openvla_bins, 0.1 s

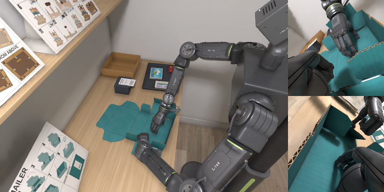R 95 201 1172, -2 73 68, -59 54 -60, 74, tips 13 -5 105, 18 81 105, 4 82 104, -11 83 102, -23 82 89. L 9 261 1054, 0 54 84, -1 84 -54, 11, tips 13 -12 90, 17 -35 53, 5 -36 63, -8 -34 56, -18 -33 50. Base. Camera 1763, 1 -73 -69

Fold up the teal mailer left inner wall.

128 128 128 128 128 128 228 128 128 128 128 128 128 128 128 128 128 128 128 128 128 128 127 127 122 128 128 128 33 128 128 128 128 128 128 128 128 128 128 128 128 128 128 128 128 128 128
